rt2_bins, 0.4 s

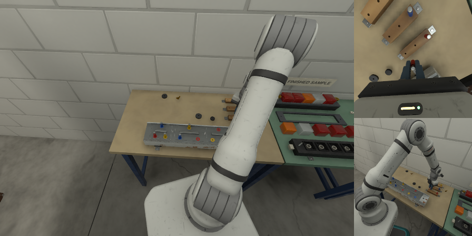R 443 -354 86, 0 0 -100, -82 -58 0, 12. Base. Head -15 52. Camera -3 129 747, 60 -16 -78, -27 -96 0

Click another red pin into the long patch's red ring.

0 107 194 150 128 128 167 255 128 128 128 128 128
